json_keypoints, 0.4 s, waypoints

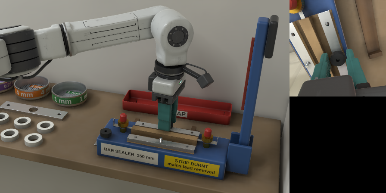R 785 -394 80, 0 0 -100, 96 -28 0, 31. Camera -92 -416 618, 88 8 -48, 10 -99 3
{"arm": {"points": [784.9, -394.1, 200.0, 760.3, -387.3, 80.0, 809.1, -401.5, 80.0]}}

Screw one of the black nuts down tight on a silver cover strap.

{"arm": {"points": [784.8, -394.4, 200.2, 770.6, -385.1, 80.2, 798.4, -404.2, 80.2]}}
